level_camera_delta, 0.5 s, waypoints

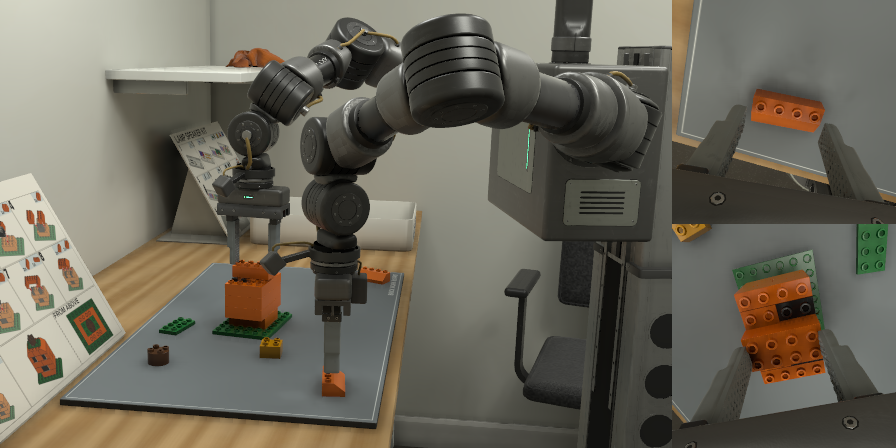R -130 335 1332, 0 100 0, -96 0 26, 57. L 3 403 1071, 0 100 0, 1 0 100, 61. Base. Camera 1242, 0 20 98, 100 -2 0

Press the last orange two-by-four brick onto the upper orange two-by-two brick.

R500510501500500500490 L499500500 B500500500
